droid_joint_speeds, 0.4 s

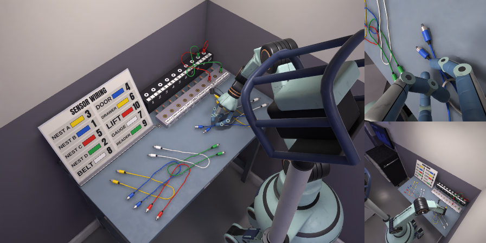R joints 29 38 108 49 58 29, 419 -74 45, 8 64 -76, -9 -76 -65, 26, tips 0 29 102, 15 9 146, -15 9 147. Torso joints 287. Base. Camera -89 673 1240, 41 -43 -80, -72 -70 0

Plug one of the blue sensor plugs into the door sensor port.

[-0.02, 0.02, -0.01, 0.01, -0.01, 0.00, 0.81, 0.000, 0.000, 0.000, 0.000, 0.000, 0.000, 0.000, 0.000, 0.000, 0.000, 0.000, 0.000, 0.000]
